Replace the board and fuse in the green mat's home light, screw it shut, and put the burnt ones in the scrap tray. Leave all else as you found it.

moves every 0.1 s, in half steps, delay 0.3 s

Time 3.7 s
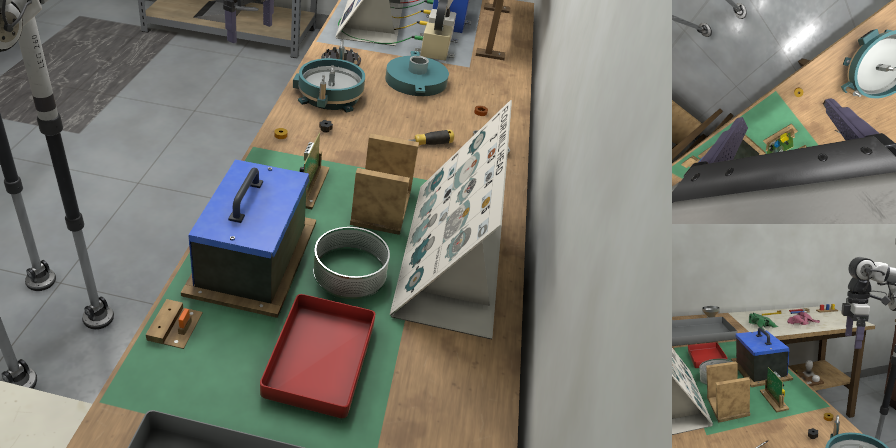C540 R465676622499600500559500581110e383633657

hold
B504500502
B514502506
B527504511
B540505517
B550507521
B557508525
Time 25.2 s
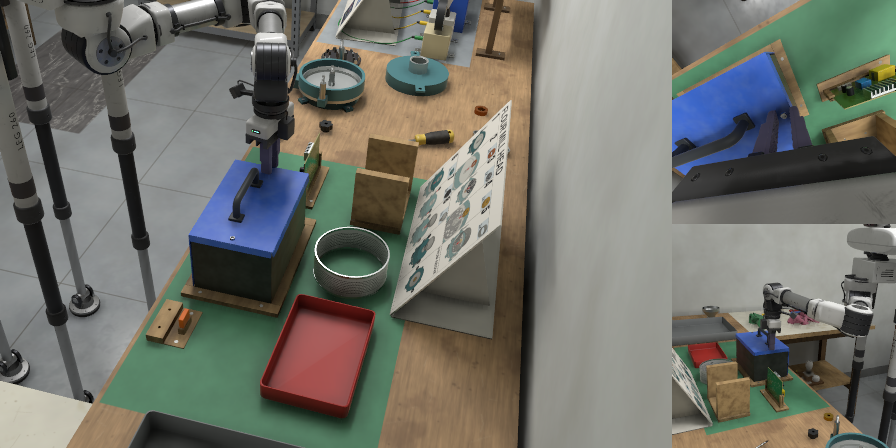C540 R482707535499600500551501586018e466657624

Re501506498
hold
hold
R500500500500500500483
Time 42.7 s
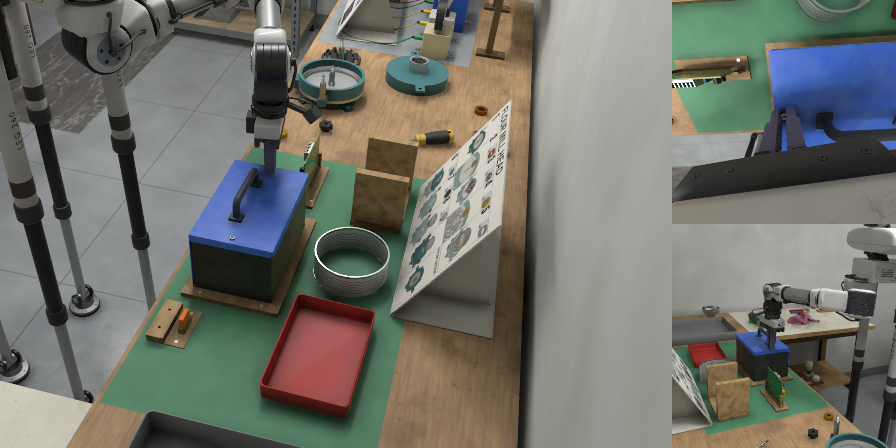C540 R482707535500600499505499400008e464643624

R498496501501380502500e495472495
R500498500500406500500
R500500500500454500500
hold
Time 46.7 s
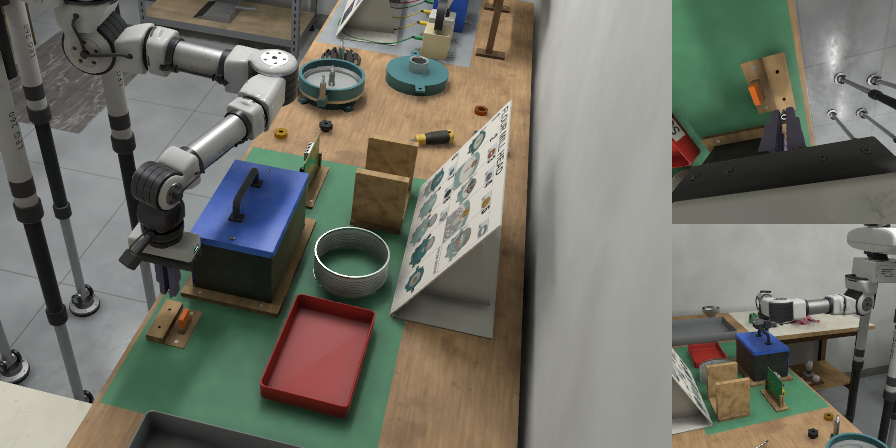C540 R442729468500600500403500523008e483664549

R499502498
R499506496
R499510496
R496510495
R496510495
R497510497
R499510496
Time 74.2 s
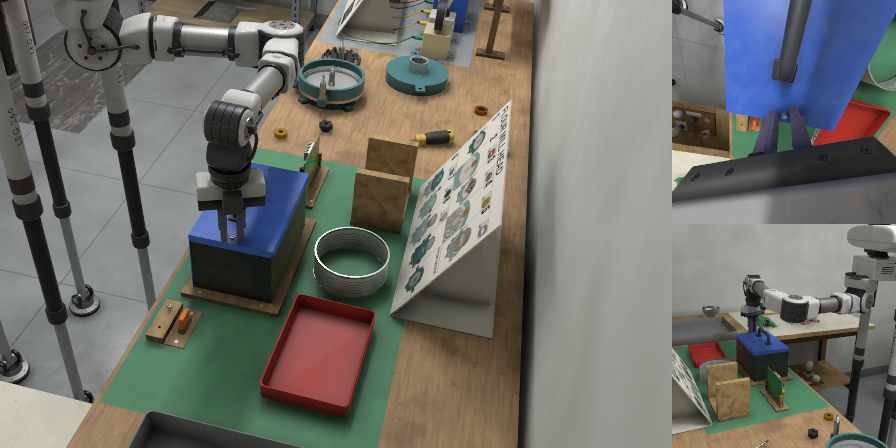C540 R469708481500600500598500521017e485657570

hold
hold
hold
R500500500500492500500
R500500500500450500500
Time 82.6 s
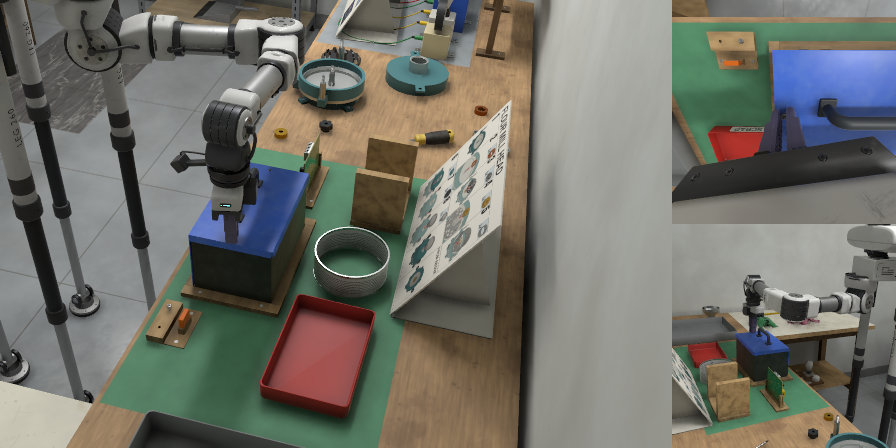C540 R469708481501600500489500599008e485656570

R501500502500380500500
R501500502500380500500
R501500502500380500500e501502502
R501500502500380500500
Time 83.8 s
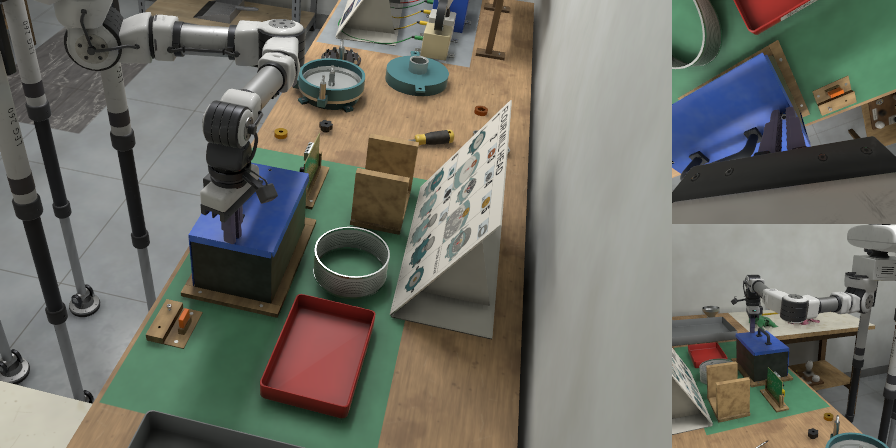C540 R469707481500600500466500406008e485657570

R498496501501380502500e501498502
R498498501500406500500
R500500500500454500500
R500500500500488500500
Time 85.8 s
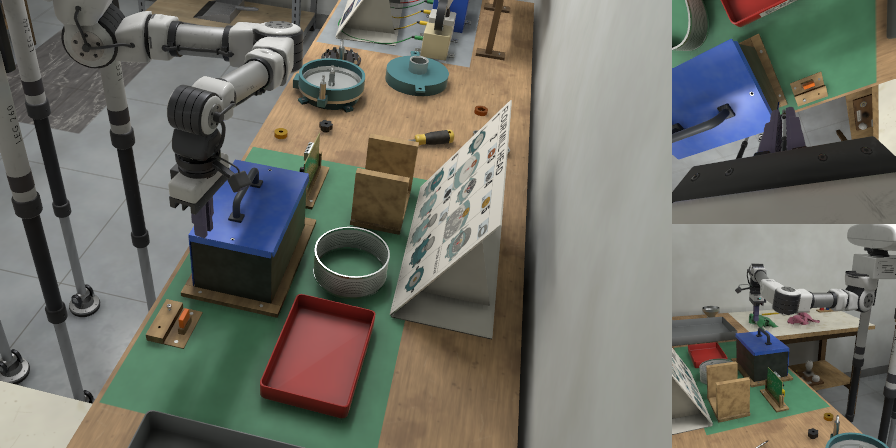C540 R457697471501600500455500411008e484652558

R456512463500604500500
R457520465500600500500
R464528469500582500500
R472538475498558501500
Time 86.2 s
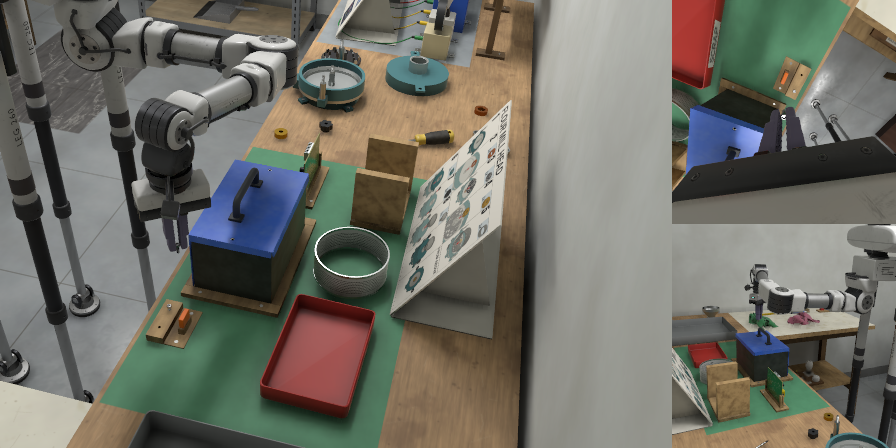C540 R448699463501600500405501468008e482654547

R479558483498530501500
R487580489
R494596493e494552493
R499600498500500500500e497554503
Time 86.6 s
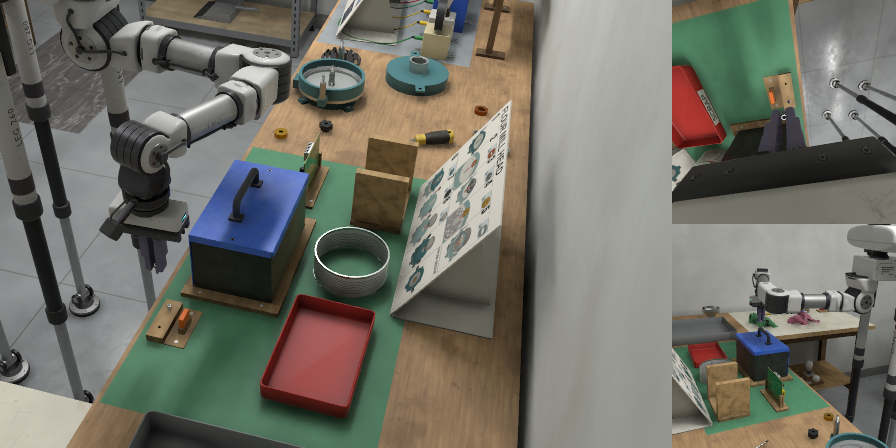C540 R440706457500600500402500521008e480657539

R500582500e497542505
R501558502e497530503
R500528500e499514504
R500508500e498508499
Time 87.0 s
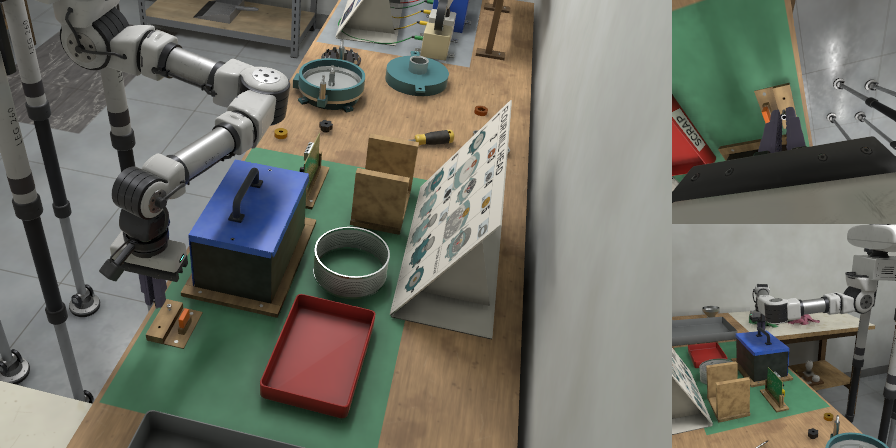C540 R439726456500600500403500523008e479667538

Re500502500
R500500500
hold
hold
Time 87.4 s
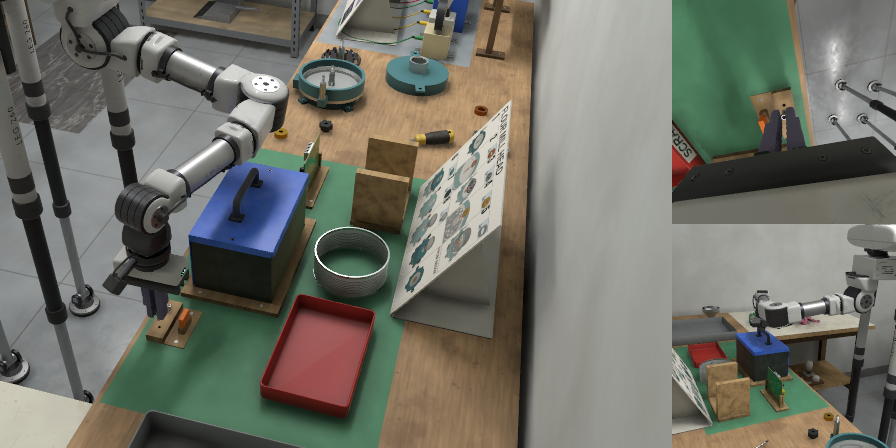C540 R439732456500600500403500523008e478671538

hold
R500502500
R500508500
R499510498
R499512498
R499512498
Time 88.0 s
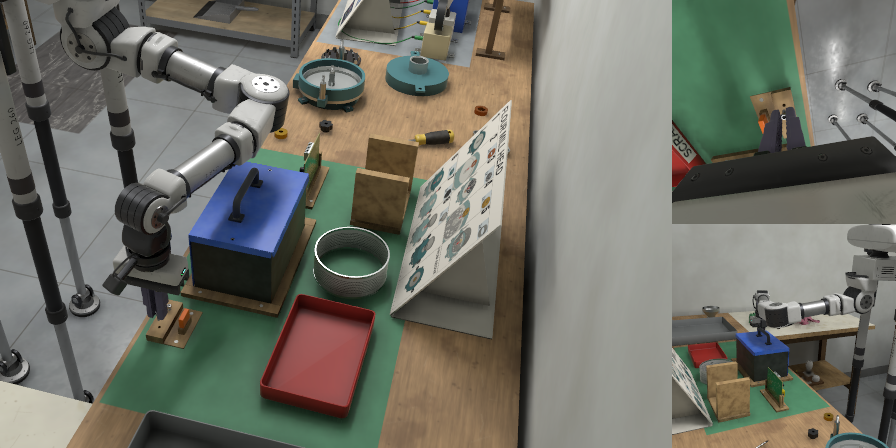C540 R439732456500600500403500523008e478671538

R500512500
R500508500
R500506500
R500506500
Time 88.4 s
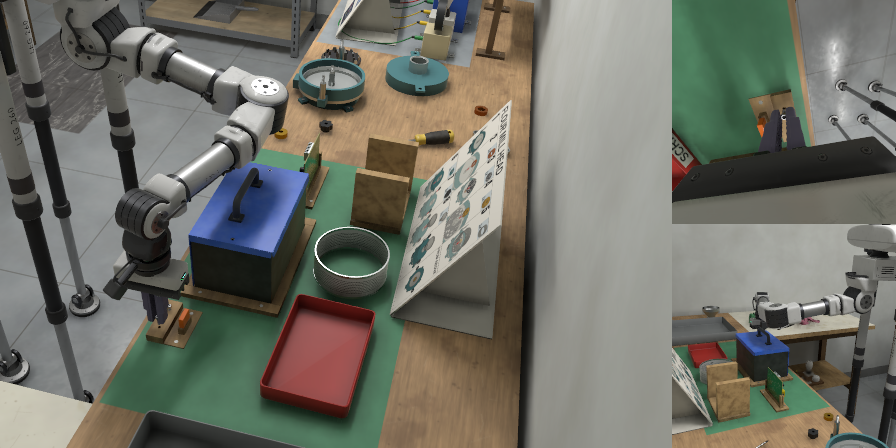C540 R439734456500600500403500523008e478673538

R500506500
R500504500
R500506500
R500508500
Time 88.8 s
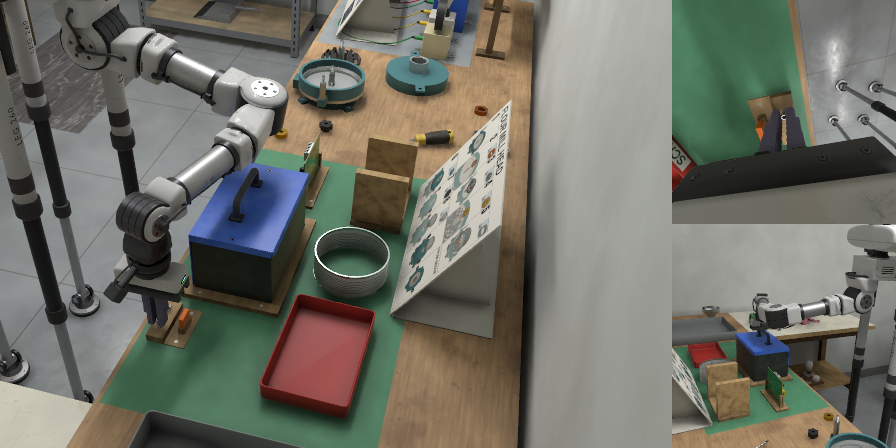C540 R439736456500600500403500523008e478673538

R500510500
R500508500
hold
R500500500
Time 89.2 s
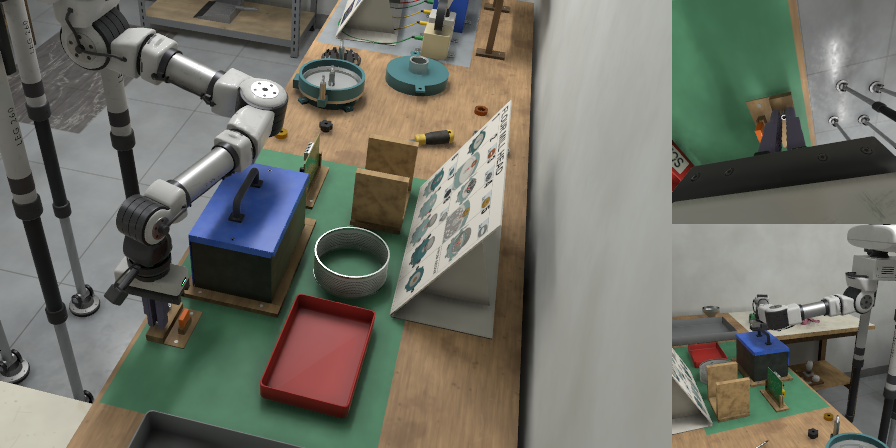C540 R439737456500600500403500523008e478674538

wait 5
R500500500500500500510
R500500500500500500509
hold
hold
hold
hold
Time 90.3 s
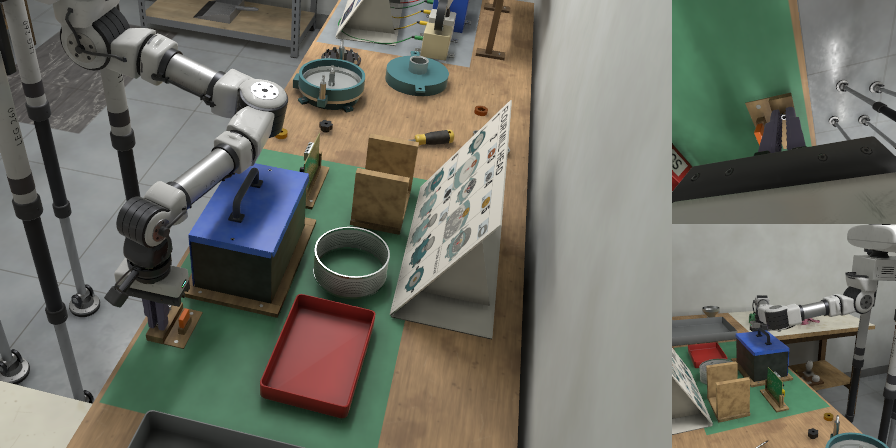C540 R439738456500600500403500523008e478674538

R500494500
R500472500
R500444500
R500414500
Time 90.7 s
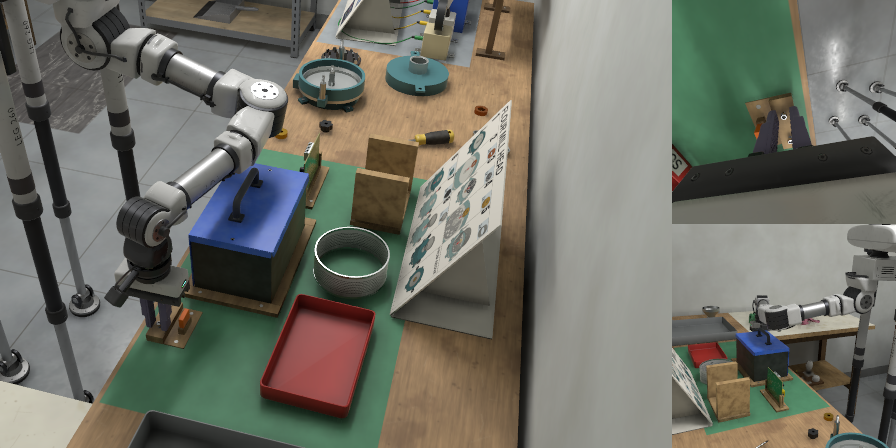C540 R439738456500600500403500523017e478674538

R498394501
R498384501
R501386502
R504400507
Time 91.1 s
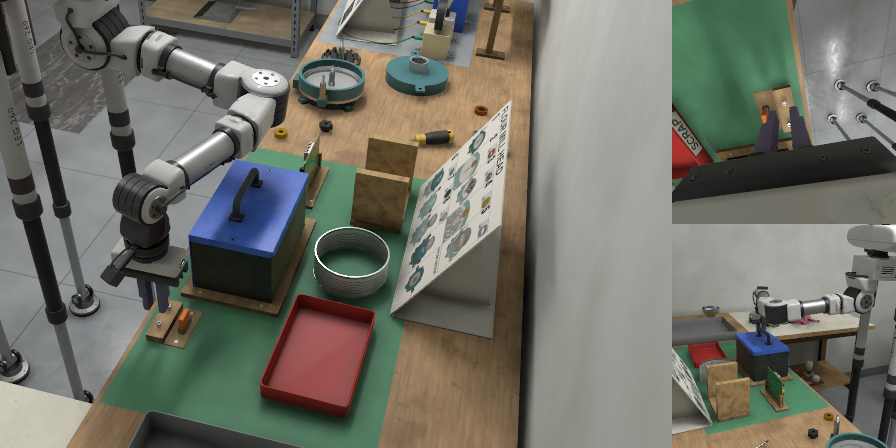C540 R439724456500600499403500523017e479668538

R509418516502500499528
R520440532e508460529
R530458546e513450552
R544478566e519458582
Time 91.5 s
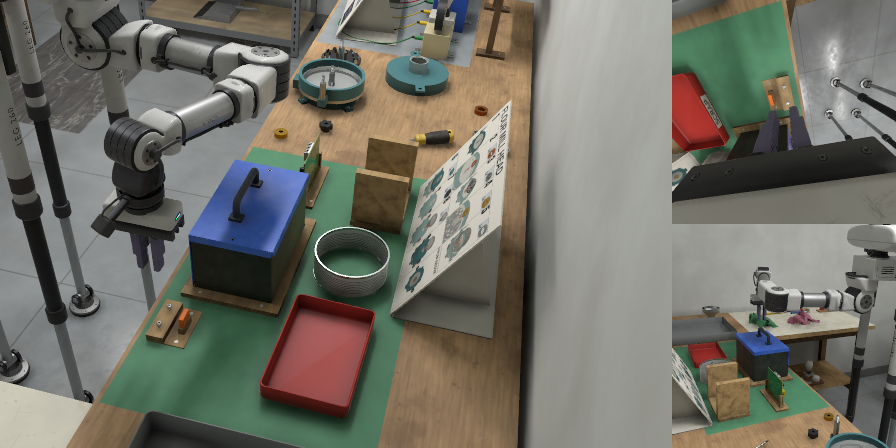C540 R439701457501600499403501523017e479656537

R553490583501500502500e519482596
R560498595e517500612
R565500602e511510618
R565500604
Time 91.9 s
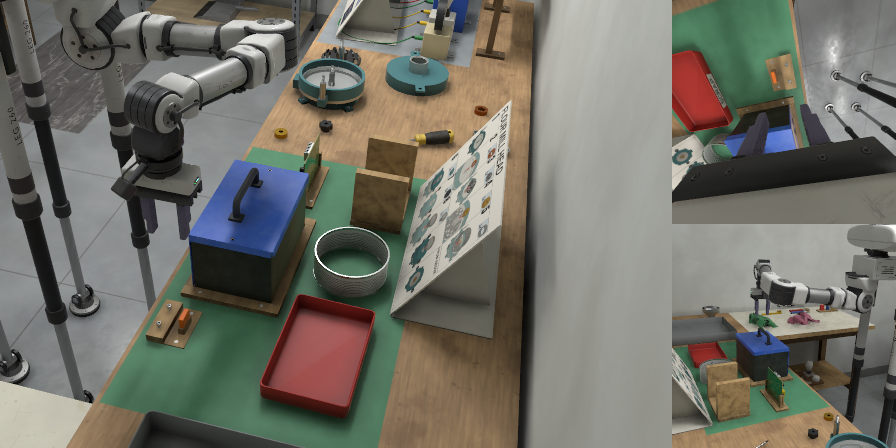C540 R447693469501600500403501523045e482646548

R565500602e493504621
R563500596e482478618
R556500586502500499500e477476602
R542500567
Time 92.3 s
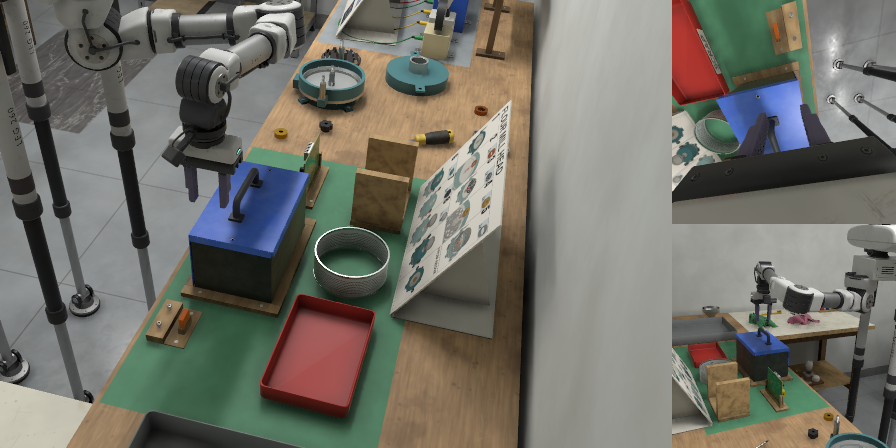C540 R461693490500600499403500523045e485648574

R530502546
R515502523
R504500507
hold
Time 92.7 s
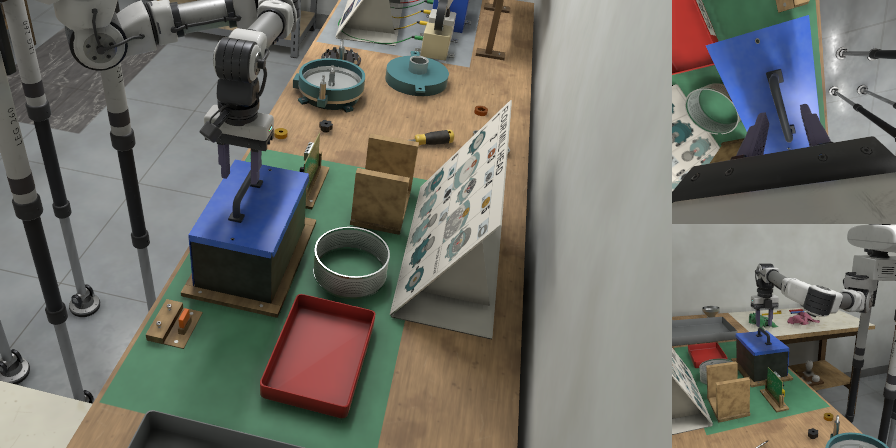C540 R471693507500600500403500523045e480645595

hold
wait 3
R500520500
R502538499
R502548499
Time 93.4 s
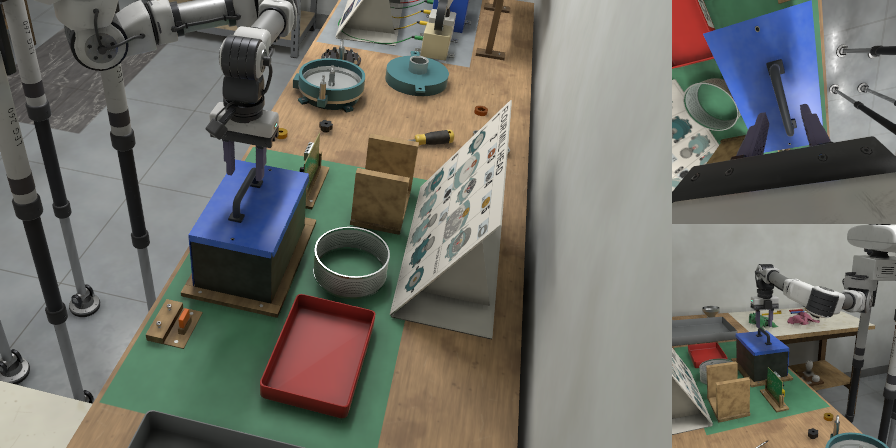C540 R473693509500600500403500523045e479646598

R500546500
R500536500
R500524500
R500512500
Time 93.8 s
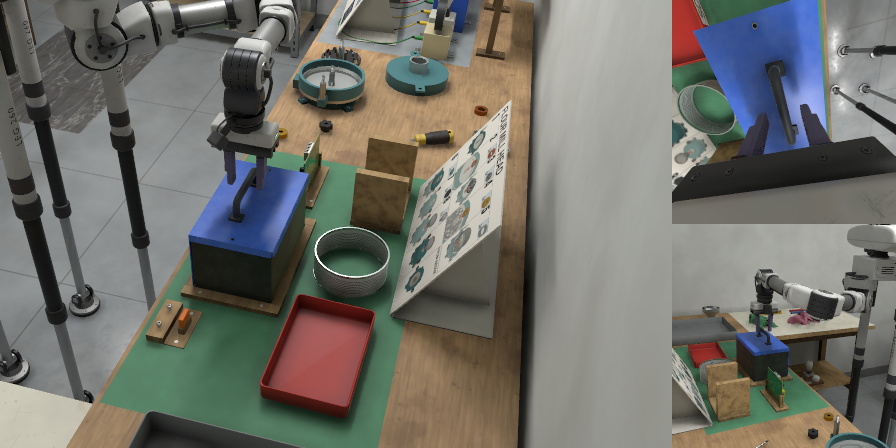C540 R473699509500600500403500523045e480649599

R500504500
hold
R500500500500500500460
R500500500500500500460
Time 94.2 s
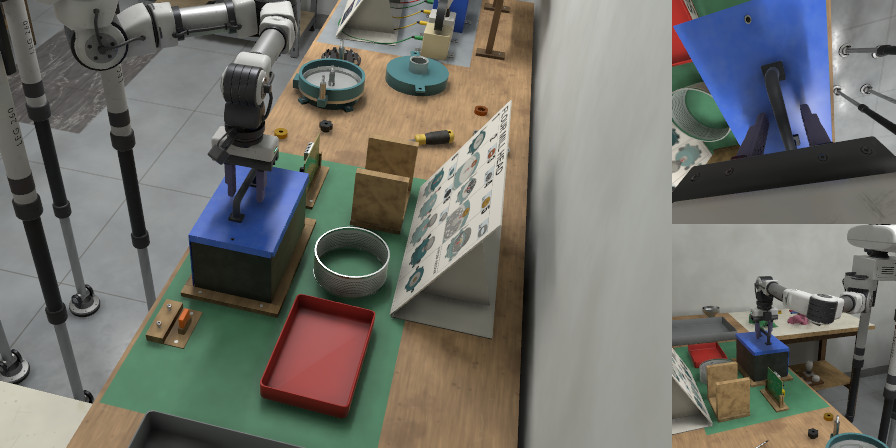C540 R473705509500600500403500523045e480651599

R500500500500500500460
hold
R500500500500500500469
hold
hold
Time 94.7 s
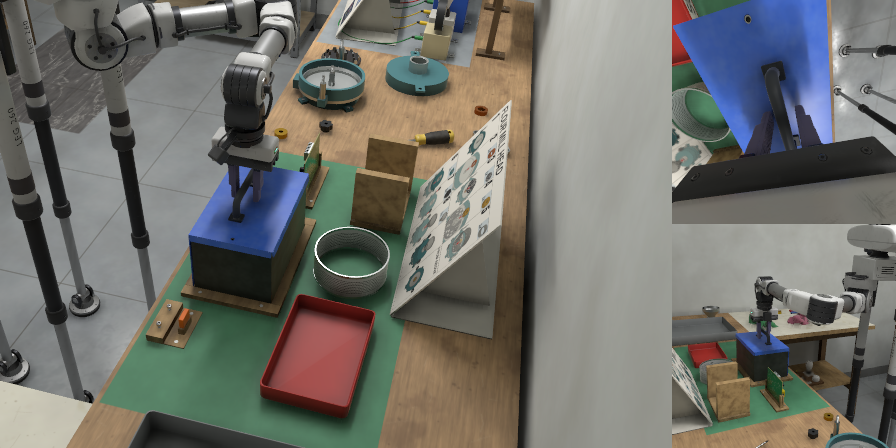C540 R473705509500600500403500523024e480652599

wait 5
R500482500
R500464500
R500448500
R500434500
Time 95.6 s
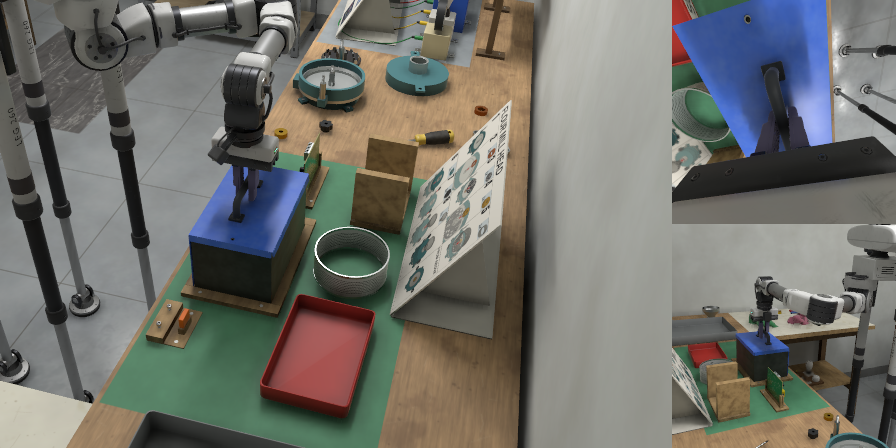C540 R473705509500600500403500523014e480652599

R500410500
R498392501e489430497
R498384501e482414495
R501386502e480424497
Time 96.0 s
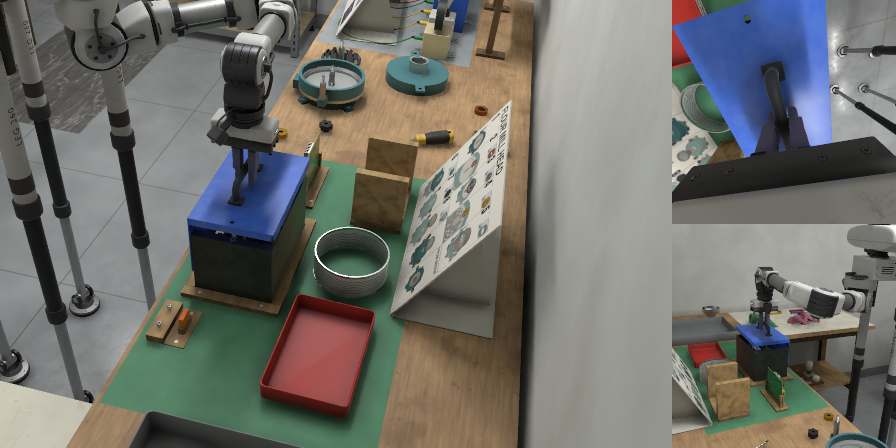C540 R473693509500600500403500523014e480646599

R510408507
R523434516
R544462529
R560480543
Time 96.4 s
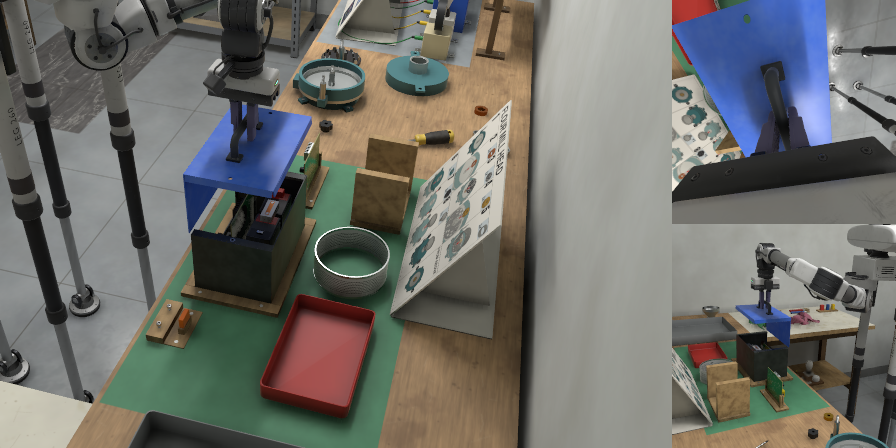C540 R473670509500600500403500523014e476631598

R582492560e477494550
R597496570e471488552
R603496577e477498544
R605498576
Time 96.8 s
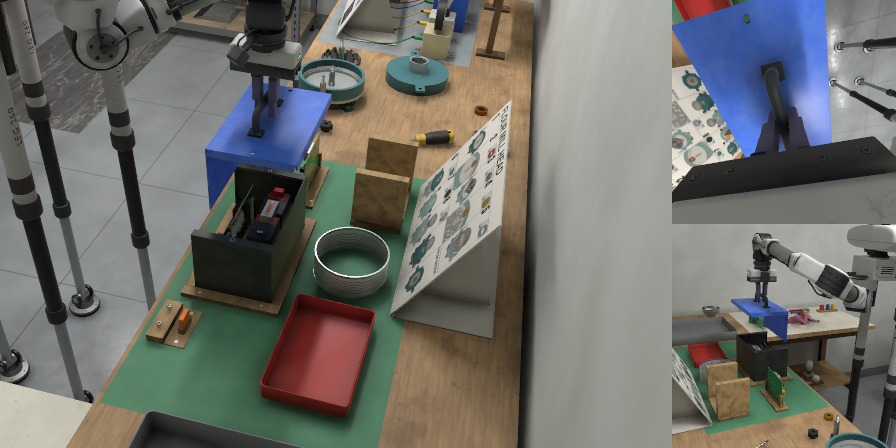C540 R484663516500600500403500523014e474629602

R605498576
R605500578e487492518
R605498578499498498500e488484510
R602496575e498496501
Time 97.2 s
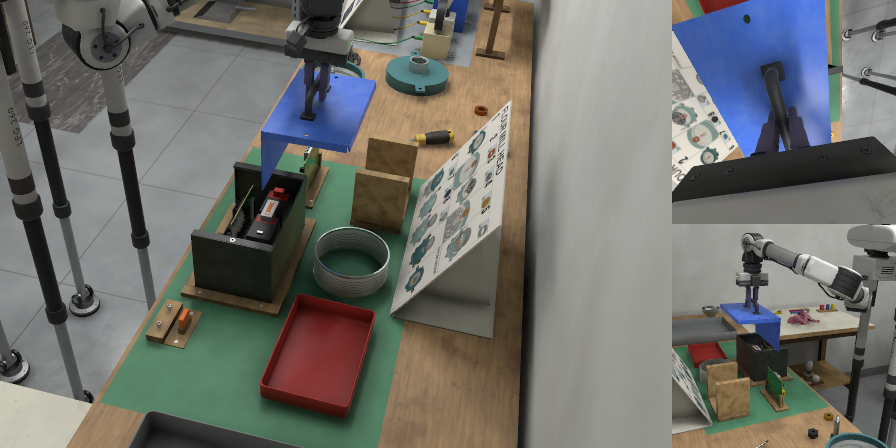C540 R506663533499600500403499523014e470629611

R589502564e505506495
R576510553
R554524537
R534544524
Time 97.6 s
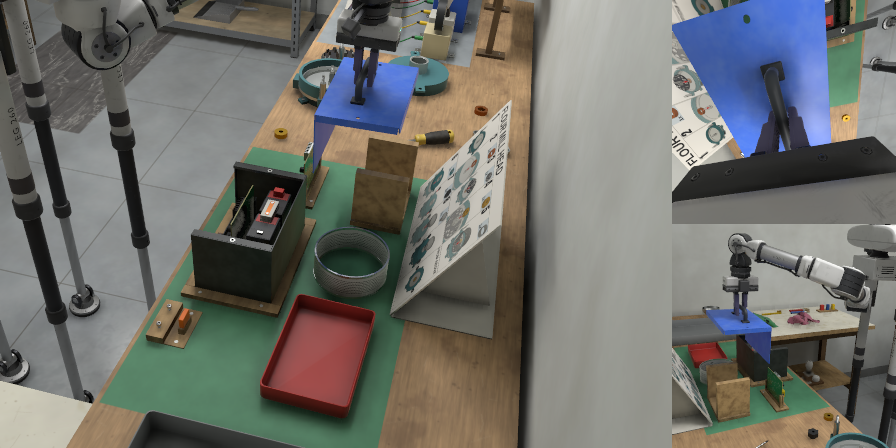C540 R528664549500600500403500523014e468628613

R518572512
R505596505
R500610500
R499610498
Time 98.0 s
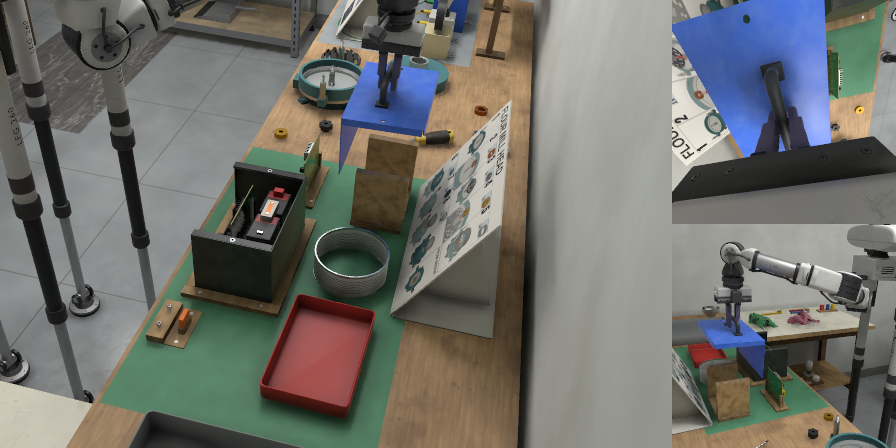C540 R539672556500600500403500523014e470632612

R499590498
R500566500
R500540500
R498524501
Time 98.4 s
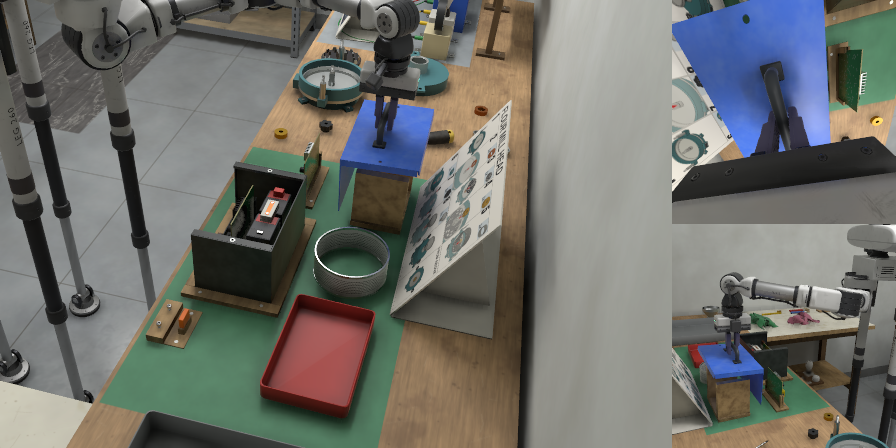C540 R539696556500600500403500523014e471643616

R498514501
R498512501
R500506500
R499500498
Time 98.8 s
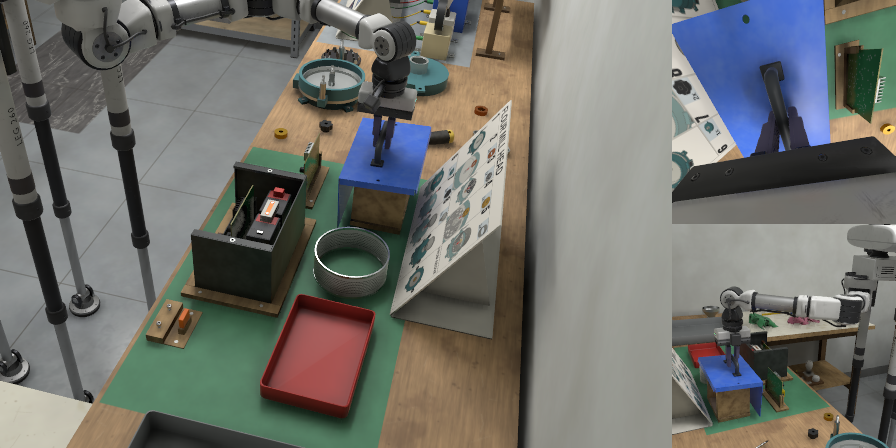C540 R539705556500600500403500523014e471649617

hold
hold
hold
R500500500
R500502500
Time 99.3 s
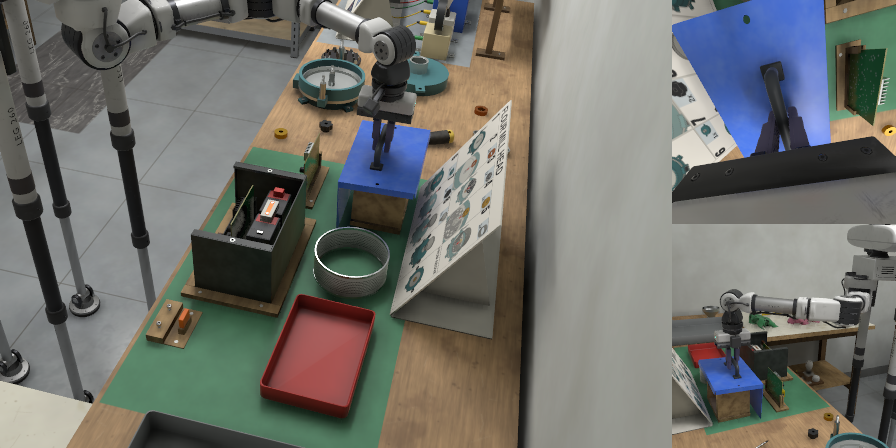C540 R539706556500600500403500523014e471650617

R500504500
R500496500500500500500
hold
hold
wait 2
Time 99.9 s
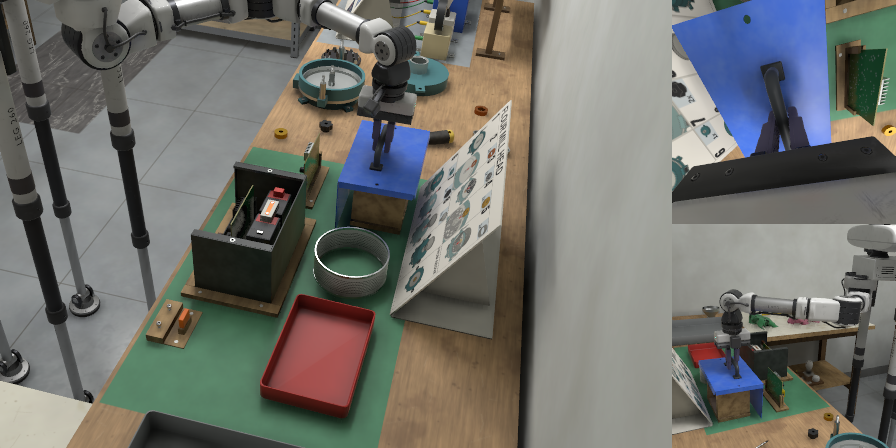C540 R539707556499600500403499523014e471650617

hold
R498496501
R498498501
R500500500
R500500500
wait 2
R500496500500500500500
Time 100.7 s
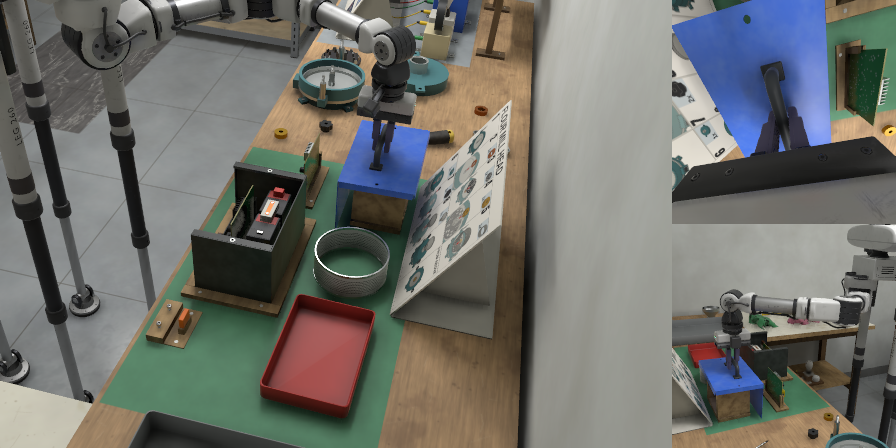C540 R539707556499600500403499523014e471650617

hold
hold
hold
R500500500500500500531
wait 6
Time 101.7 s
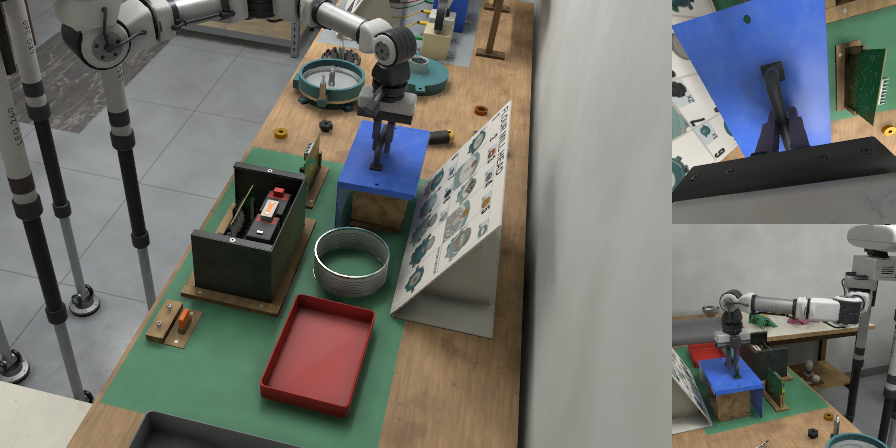C540 R539707556499600500403499523017e471650616

hold
R500490500
R500466500499500498500
R498442499
R495424497
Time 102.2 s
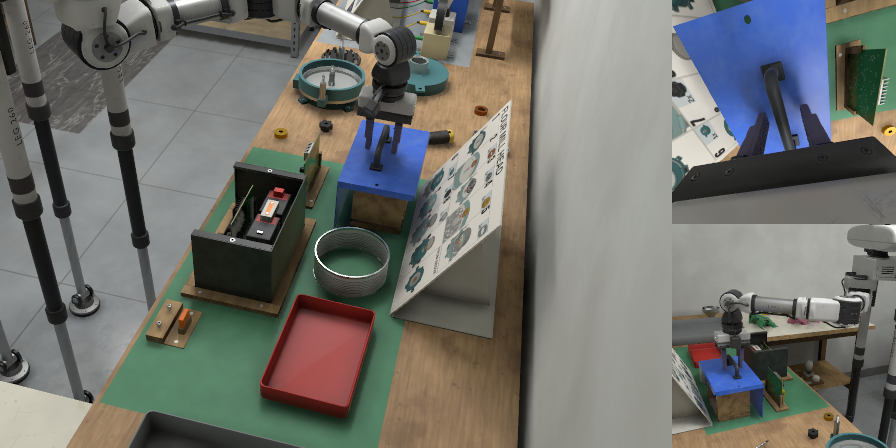C540 R539707556499600500403499523045e471650617

R489422491500500500478
R476440480
R459464466
R440486451
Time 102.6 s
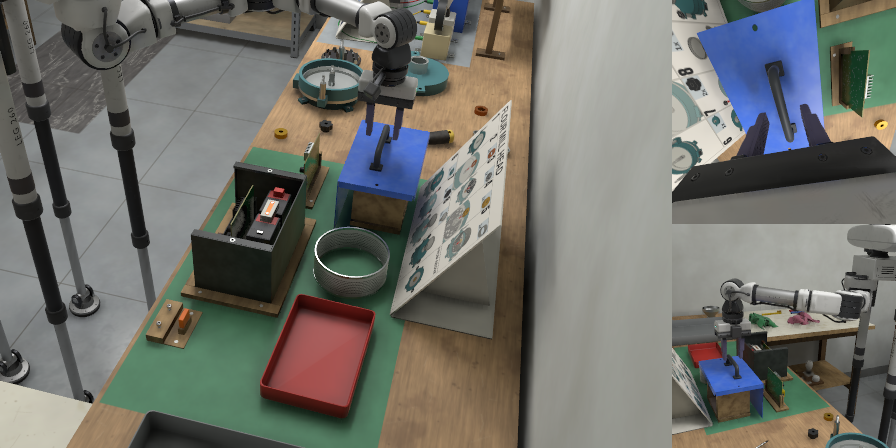C540 R538695556500600500403500523045e471644616

R424500437
R413508427
R405510421
R402510418
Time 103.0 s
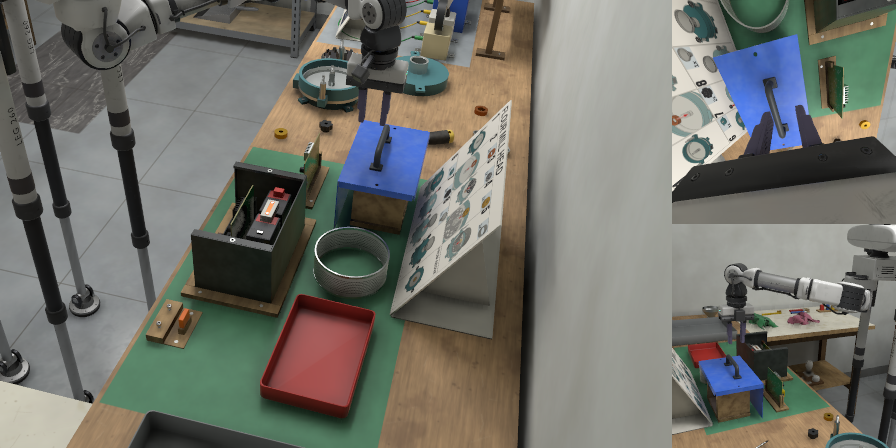C540 R530687549501600500403500523025e470639616

R402510418
R402510418
R402510418
R402510418
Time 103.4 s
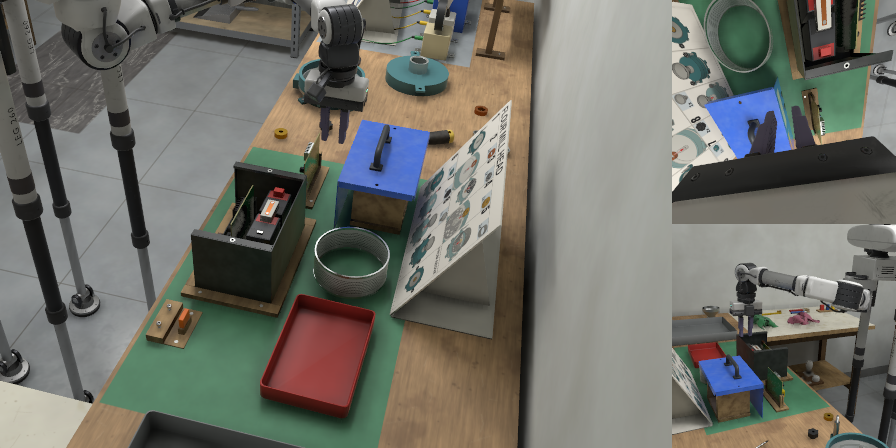C540 R510688533501600500403501523023e471638614

R402510420
R402510420
R407510423
R418514430e521500427
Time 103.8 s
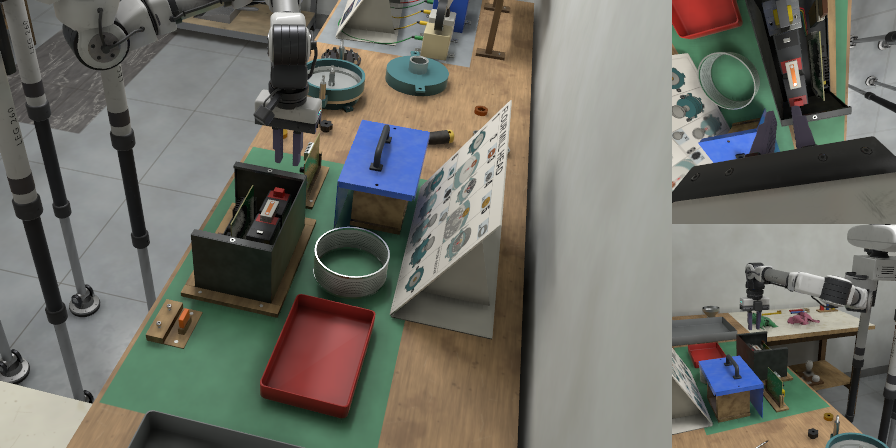C540 R489690515501600500403501523023e475635605

R432522443e517506435
R449538459e515518450
R468550474e511522466
R484554486
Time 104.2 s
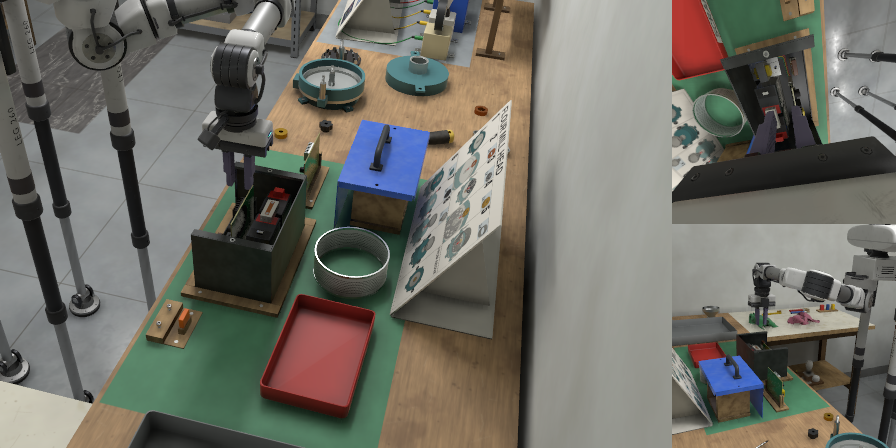C540 R469693499501600500403501523023e480633589

R494544493
R498524499
hold
hold
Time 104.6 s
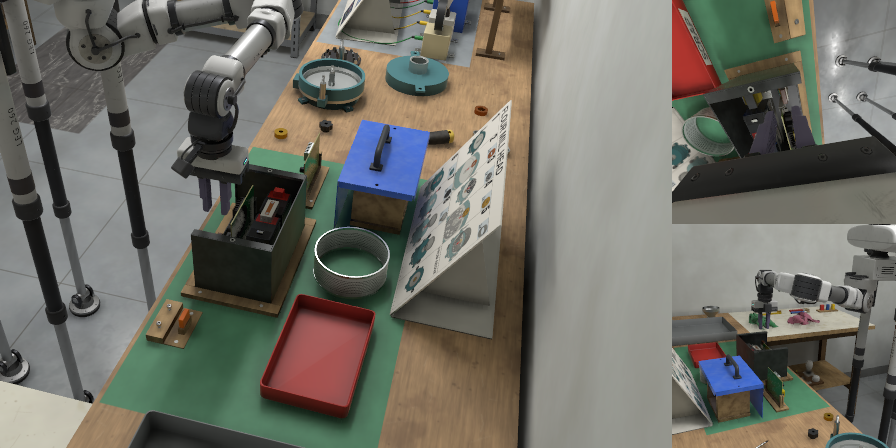C540 R461702492501600500403501523023e482637580

hold
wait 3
R502522499
R503546497501502502500
R503558497
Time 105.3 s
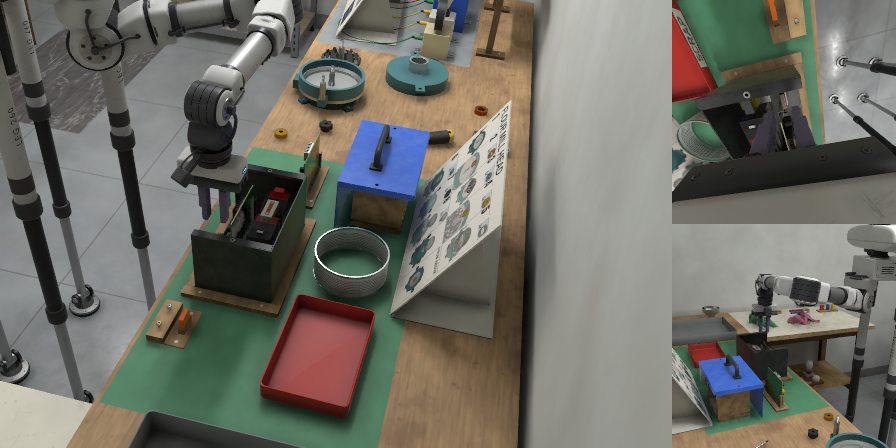C540 R461706492501600500403501523023e482639580

R502556499
R500544500
R498530501
R500514500
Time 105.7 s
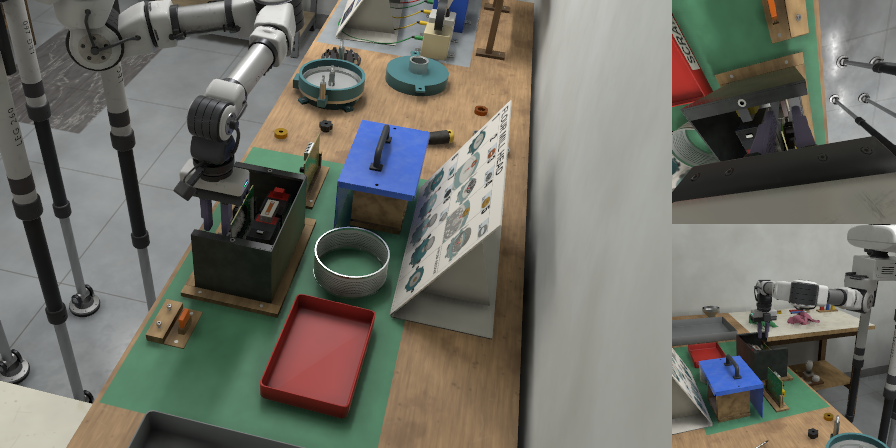C540 R461714492500600500403500524023e483643579

hold
R500500500
R500500500500498500477
hold
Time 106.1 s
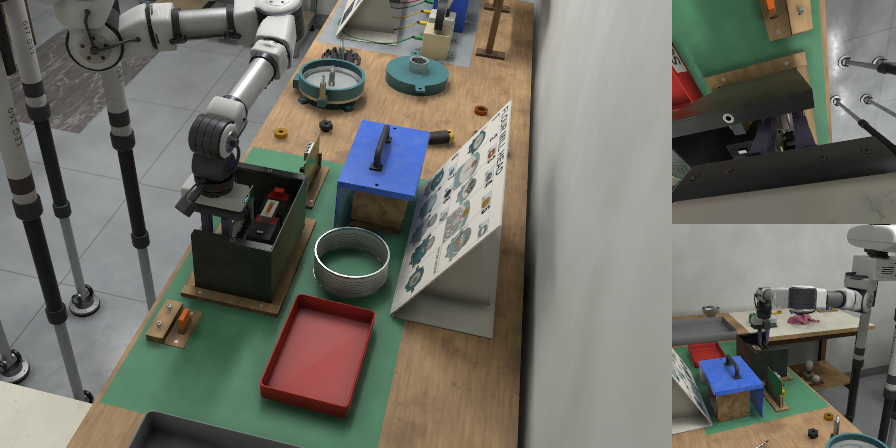C540 R461721492500600500403500524023e484646578

hold
hold
hold
hold
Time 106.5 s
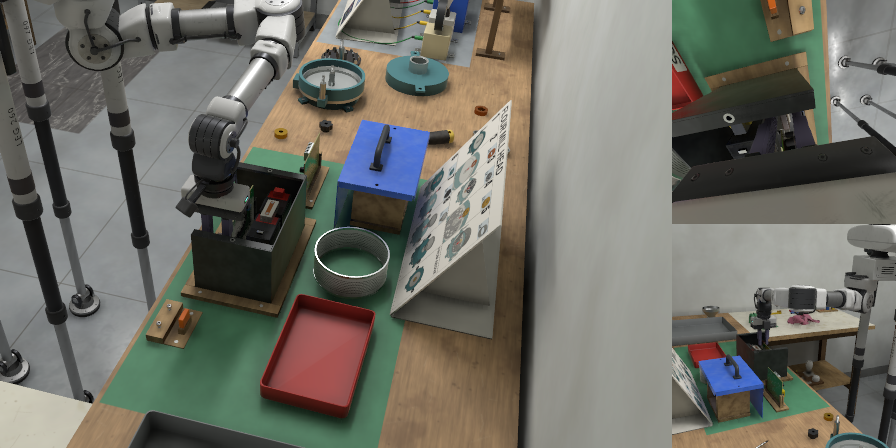C540 R461721492500600500403500523023e484646578

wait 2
R500486500
R500470500
R500444500
R501428502
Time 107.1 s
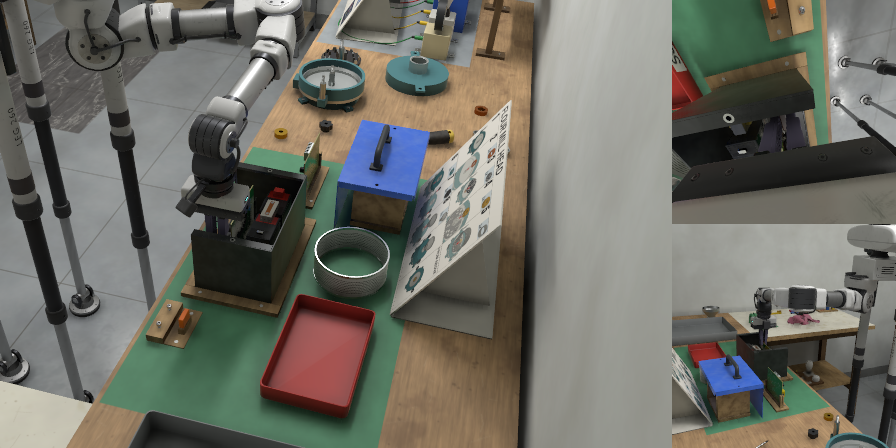C540 R461720492500600500403500523008e484646578

R502422499
R507418496500502500500
R520432488
R538456479499500498500
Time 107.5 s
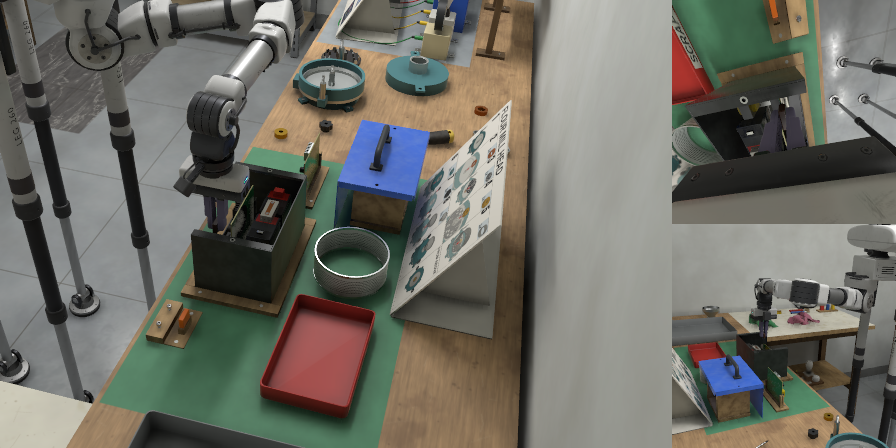C540 R461708492500600500403500523008e483641580

R563480465499500496500
R584496453498500492500
R602506444497502490500
R613508437497502490500
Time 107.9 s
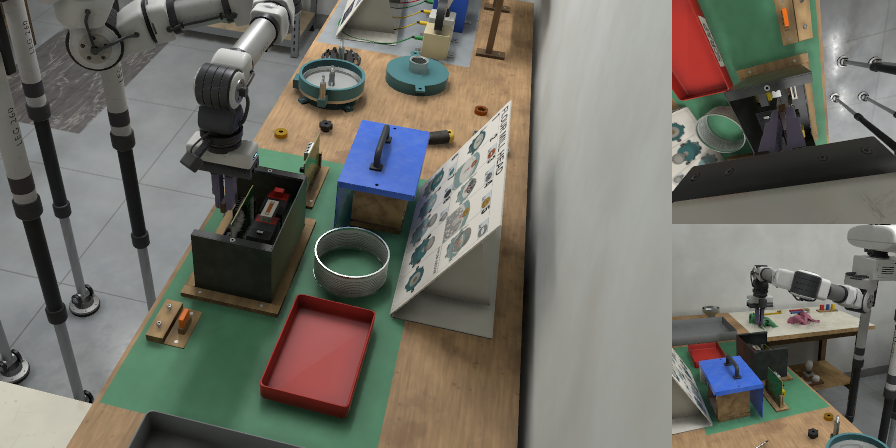C540 R467695489501600500403501523008e482635579

R619510435497502490500
R619510435497500488500
R612516439497500488500
R601524444497502488500
